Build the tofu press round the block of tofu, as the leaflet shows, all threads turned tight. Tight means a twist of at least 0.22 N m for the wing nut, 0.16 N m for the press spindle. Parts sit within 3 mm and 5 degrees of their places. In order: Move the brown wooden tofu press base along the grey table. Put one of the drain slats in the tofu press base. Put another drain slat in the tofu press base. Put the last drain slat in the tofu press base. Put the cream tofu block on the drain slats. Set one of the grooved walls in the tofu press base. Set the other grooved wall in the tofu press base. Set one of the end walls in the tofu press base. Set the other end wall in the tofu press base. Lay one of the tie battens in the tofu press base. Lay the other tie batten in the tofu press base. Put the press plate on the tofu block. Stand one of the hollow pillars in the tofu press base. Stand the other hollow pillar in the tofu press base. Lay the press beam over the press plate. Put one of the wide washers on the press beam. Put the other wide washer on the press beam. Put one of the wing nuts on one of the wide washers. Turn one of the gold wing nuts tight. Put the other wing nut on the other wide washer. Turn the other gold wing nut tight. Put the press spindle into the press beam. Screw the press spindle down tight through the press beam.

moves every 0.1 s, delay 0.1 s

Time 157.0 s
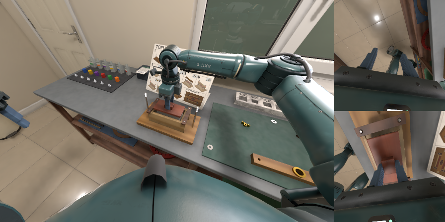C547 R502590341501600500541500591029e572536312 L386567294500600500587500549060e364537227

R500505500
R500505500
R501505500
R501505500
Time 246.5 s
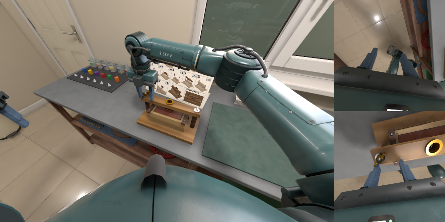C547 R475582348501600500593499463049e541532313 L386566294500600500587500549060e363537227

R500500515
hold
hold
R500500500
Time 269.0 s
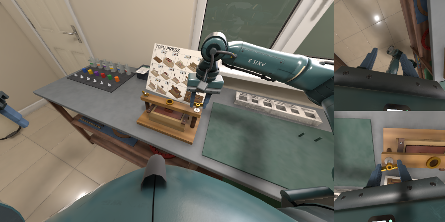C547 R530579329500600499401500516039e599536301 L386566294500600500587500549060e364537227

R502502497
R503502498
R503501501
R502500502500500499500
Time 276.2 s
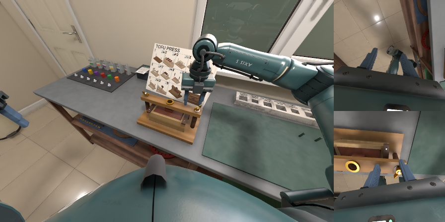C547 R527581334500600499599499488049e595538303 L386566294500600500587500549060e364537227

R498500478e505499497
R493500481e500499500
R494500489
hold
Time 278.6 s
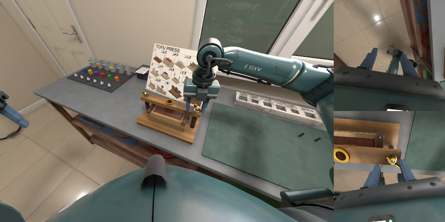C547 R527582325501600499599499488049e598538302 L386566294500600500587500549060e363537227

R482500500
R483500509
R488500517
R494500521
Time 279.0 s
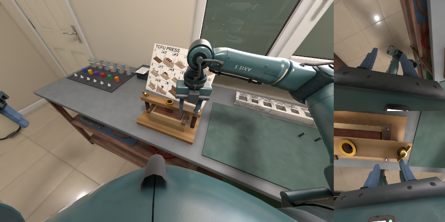C547 R519582325501600499599499488049e590538306 L386566294500600500587500549060e364537227

R502501523
R508501522
R513501516
R517500509
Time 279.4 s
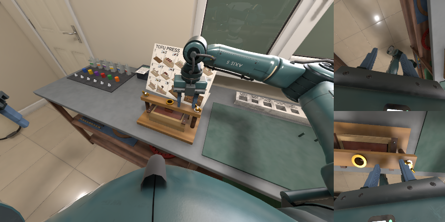C547 R520582334501600499599499488049e589538306 L386567294500600500587500549060e364537227

R520500500
R522500491
R517500483
R510500479
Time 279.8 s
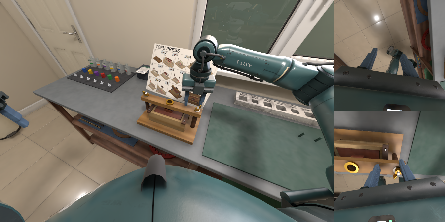C547 R528582334500600499599500488049e596538303 L386567294500600500587500549060e364537227

R504500485
hold
hold
hold
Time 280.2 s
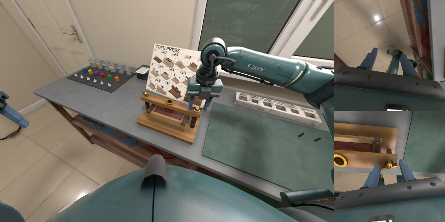C547 R531582328500600499599499488049e600538300 L386567294500600500587500549060e364537227

R500500501500482500500
R500500501500463500500
R500500501500457501500e501498500
R500500500500457501500
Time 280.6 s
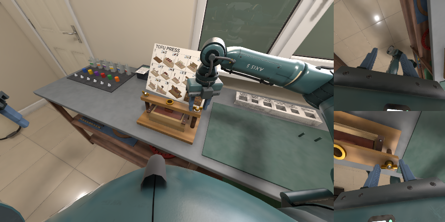C547 R531582329501600499597500524049e600538300 L386567294500600500587500549060e364537227

R500500500500457500500
R500500500500460500500
R500500500500475500500
R500500500500491500500
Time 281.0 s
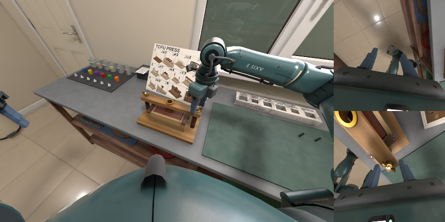C547 R531582329501600499566500575049e599538300 L386566294500600500587500549060e364537227

hold
hold
R500500500500501500460
R500500499500504500460
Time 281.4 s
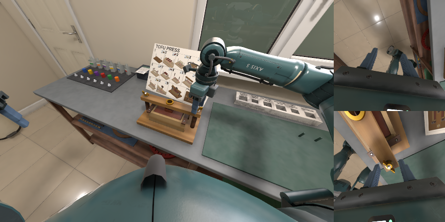C547 R531582329501600499563500578049e599538300 L386566294500600500587500549060e364537227

R500500499500522500460
R500500500500541500466
R500500500500549500500
R500500500500552499500
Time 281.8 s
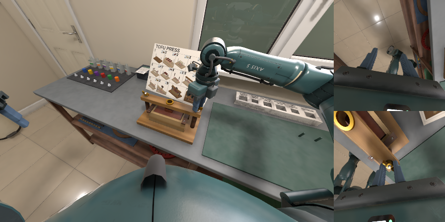C547 R531582328500600499589500545015e600538300 L386566294500600500587500549060e364537227

R500500500500552499500e500497501
R500500500500551500500
R500500500500551500500
R500500500500549499500
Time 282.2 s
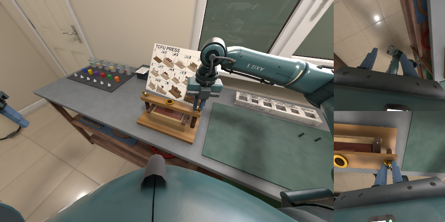C547 R531582328500600499597500478014e600538300 L386566294500600500587500549060e364537227

R500500500500537499500
R500500500500524499500
R500500500500519500500
R499500500500517500500
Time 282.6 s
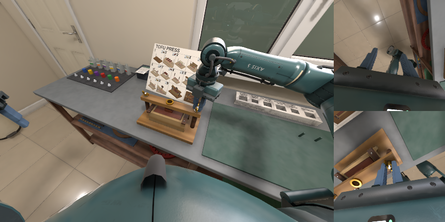C547 R531582328500600499570499428014e600538300 L386566294500600500587500549060e364537227

R499500500500517500500e500495499
R499500500500515500500
R500500500500509500500
R500500500500503500500
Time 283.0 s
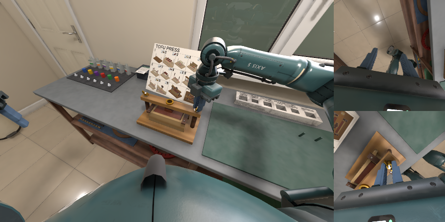C547 R531582328500600499549499413014e600536300 L386566294500600500587500549060e364536227

hold
hold
R499500500500500500535
hold
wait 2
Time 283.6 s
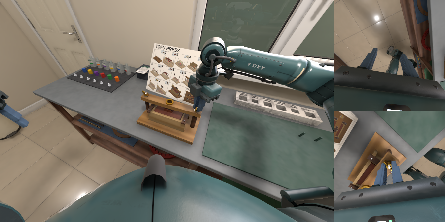C547 R531582328501600499547499412014e600536300 L386566294500600500587500549060e363536227

hold
hold
hold
hold
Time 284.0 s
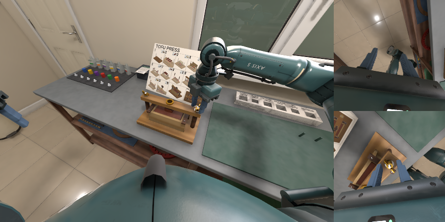C547 R530582328501600499547499412042e600536300 L386566294500600500587500549060e364536227

hold
hold
R501500500500487500500
R501500500500464500500
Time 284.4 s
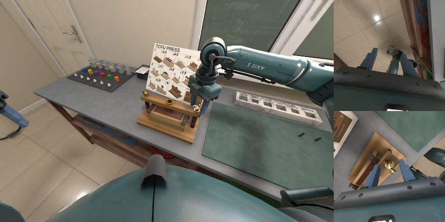C547 R530582328501600499550499413049e600536300 L386566294500600500587500549060e364536227

R500500500500449501500
R500500500500445501500
R501500500500445500500
R500500500500443500500
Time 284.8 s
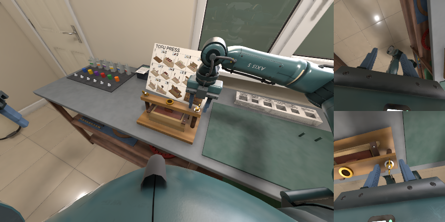C547 R531582328500600499596500471049e600537300 L386566294500600500587500549060e364536227

R500500500500444501500
R500500500500444501500
R501500500500443500500e501498500
R500500500500443500500
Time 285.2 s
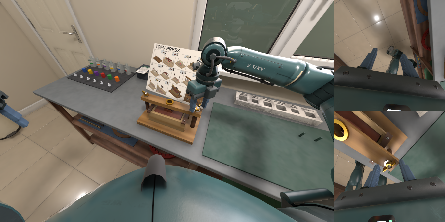C547 R531582328500600499584500554049e600538300 L386566294500600500587500549060e363536227

R500500500500444501500
R500500500500444501500
R500500500500444501500
R500500500500444501500
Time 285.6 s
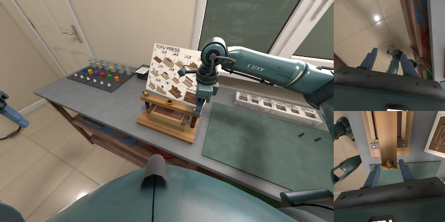C547 R531582328500600499514501599049e600539300 L386566294500600500587500549060e364537227

R500500500500457500500
R500500500500479500500
hold
hold
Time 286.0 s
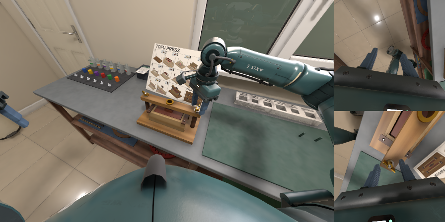C547 R531582328500600499465501594049e599539300 L386566294500600500587500549060e364537227

R500500500500500500460
R499500500500503500460
R499500500500519500460
R500500500500534500463e500495500
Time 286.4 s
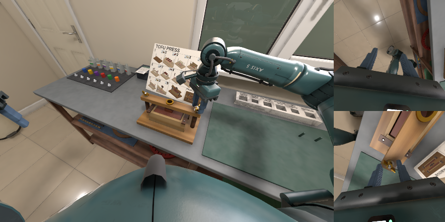C547 R530582328500600499476501597028e599539300 L386566294500600500587500549060e364537227

R500500500500535500500
R500500500500530499500
R500500500500526499500
R500500500500526500500
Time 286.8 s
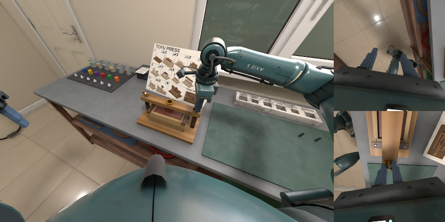C547 R530582328500600499519501598014e600538300 L386566294500600500587500549060e364537227

R500500500500526500500
R500500500500526499500
R500500500500526499500
R500500500500524500500
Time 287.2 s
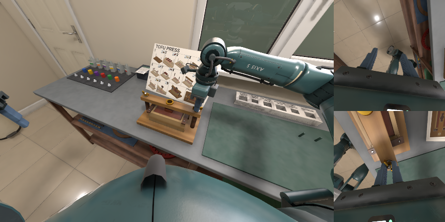C547 R530582328500600499556501583014e599538300 L386566294500600500587500549060e363537227

R500500500500515500500
R500500500500506500500
hold
hold
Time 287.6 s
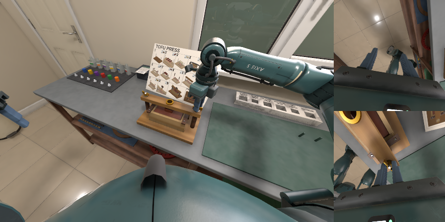C547 R531582328500600499570500572014e600538300 L386566294500600500587500549060e364537227

R500500500500501500515
hold
hold
R500500500500500500500
hold
